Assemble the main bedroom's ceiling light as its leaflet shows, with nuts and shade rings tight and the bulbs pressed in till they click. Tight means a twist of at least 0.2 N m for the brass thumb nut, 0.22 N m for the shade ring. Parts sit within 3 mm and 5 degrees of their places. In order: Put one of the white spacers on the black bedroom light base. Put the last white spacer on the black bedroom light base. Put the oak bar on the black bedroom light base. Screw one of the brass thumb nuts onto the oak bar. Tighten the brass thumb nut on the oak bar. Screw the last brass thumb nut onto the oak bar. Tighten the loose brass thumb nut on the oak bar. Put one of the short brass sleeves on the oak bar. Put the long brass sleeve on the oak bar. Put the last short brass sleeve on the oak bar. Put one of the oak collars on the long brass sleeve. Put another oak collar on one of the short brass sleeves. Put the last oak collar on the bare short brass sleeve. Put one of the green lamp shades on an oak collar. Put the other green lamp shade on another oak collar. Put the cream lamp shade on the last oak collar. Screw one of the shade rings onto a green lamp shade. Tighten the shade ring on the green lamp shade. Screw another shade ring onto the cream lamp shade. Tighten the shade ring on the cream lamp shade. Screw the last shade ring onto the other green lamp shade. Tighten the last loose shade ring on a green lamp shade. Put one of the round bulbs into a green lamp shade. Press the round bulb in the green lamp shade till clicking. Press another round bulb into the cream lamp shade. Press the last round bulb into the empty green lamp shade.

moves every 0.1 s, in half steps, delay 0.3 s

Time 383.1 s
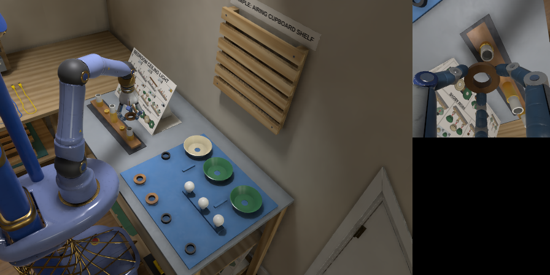C544 R438757545501600499406501534048t500469646i529517646m472517646e408657480

R430506562502490500500
R457524541
R479534520502498502500
R493524505
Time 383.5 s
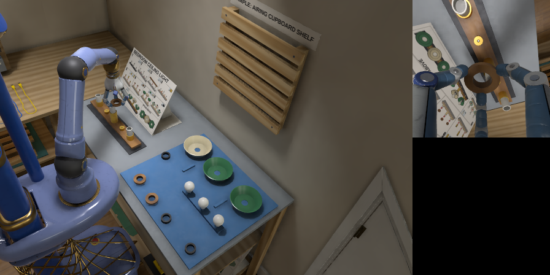C544 R416752565501600499403501522048t500469646i529517646m472517646e404661490

hold
R500500500500500500500
hold
hold
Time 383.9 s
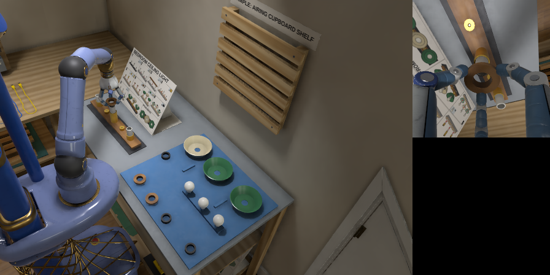C544 R410757571501600499402501520048t500469646i529517646m472517646e402665496

R502512498
R502522498
R500524500
R500522500
